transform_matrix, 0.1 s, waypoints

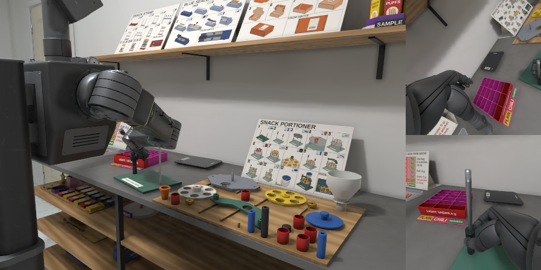R 524 295 86, 2 64 -77, 100 -3 0, 7, tips 13 25 104, 13 52 106, 5 38 53, -8 36 47, -18 35 43. L 561 500 336, 0 0 -100, -92 38 0, 81, tips 13 10 103, 18 -89 104, 3 -90 105, -11 -90 102, -24 -88 86. Base. Camera -334 -774 420, 78 61 -16, 62 -79 1
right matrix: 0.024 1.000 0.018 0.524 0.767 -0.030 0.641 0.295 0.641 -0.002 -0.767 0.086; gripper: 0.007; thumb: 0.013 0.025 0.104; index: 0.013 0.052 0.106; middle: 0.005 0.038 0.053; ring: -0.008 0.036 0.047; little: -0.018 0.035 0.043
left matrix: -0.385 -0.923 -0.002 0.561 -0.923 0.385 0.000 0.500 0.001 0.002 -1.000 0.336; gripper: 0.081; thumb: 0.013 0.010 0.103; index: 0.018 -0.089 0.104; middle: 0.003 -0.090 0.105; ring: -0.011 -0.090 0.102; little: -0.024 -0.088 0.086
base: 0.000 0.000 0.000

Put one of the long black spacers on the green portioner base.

right matrix: 0.019 1.000 0.018 0.524 0.765 -0.026 0.644 0.295 0.644 0.002 -0.765 0.087; gripper: 0.009; thumb: 0.013 0.023 0.105; index: 0.013 0.053 0.105; ring: -0.008 0.034 0.048; little: -0.018 0.034 0.044
left matrix: -0.385 -0.923 -0.002 0.561 -0.923 0.385 0.001 0.499 0.000 0.002 -1.000 0.336
